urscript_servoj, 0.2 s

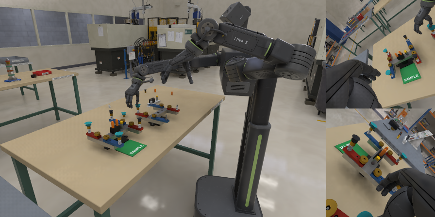R joints 86 -15 -94 32 108 -52 -30, 600 182 133, 0 -1 -100, 34 94 -1, 45, tips 11 10 104, 20 69 105, 5 68 105, -9 34 55, -18 33 50. L joints 67 122 -43 119 111 -70 5, 315 472 350, 0 0 -100, -100 0 0, 81, tips 13 10 103, 18 -89 104, 3 -89 105, -11 -90 102, -24 -88 86. Torso joints 744. Base. Camera 220 1203 521, 19 -91 -36, -98 -20 0
servoj([1.5041, -0.2573, -1.6342, 0.5522, 1.8766, -0.9145, -0.5235]) # right
rq_move(111) # right
set_thumb([0.011, 0.010, 0.104]) # right
set_index([0.020, 0.069, 0.105]) # right
set_middle([0.005, 0.068, 0.105]) # right
set_ring([-0.009, 0.034, 0.055]) # right
set_little([-0.018, 0.033, 0.050]) # right
servoj([1.1730, 2.1333, -0.7549, 2.0712, 1.9409, -1.2258, 0.0903]) # left
rq_move(0) # left
set_thumb([0.013, 0.010, 0.103]) # left
set_index([0.018, -0.089, 0.104]) # left
set_middle([0.003, -0.089, 0.105]) # left
set_ring([-0.011, -0.090, 0.102]) # left
set_little([-0.024, -0.088, 0.086]) # left
set_torso([0.744])
set_base([0.000, 0.000, 0.0000])

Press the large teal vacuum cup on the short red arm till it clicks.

servoj([1.4781, -0.2684, -1.6290, 0.5210, 1.8780, -0.8997, -0.5556]) # right
rq_move(110) # right
set_thumb([0.013, 0.010, 0.105]) # right
servoj([1.1656, 2.1250, -0.7480, 2.0641, 1.9379, -1.2292, 0.0928]) # left
set_torso([0.743])
set_base([0.000, 0.000, 0.0002])
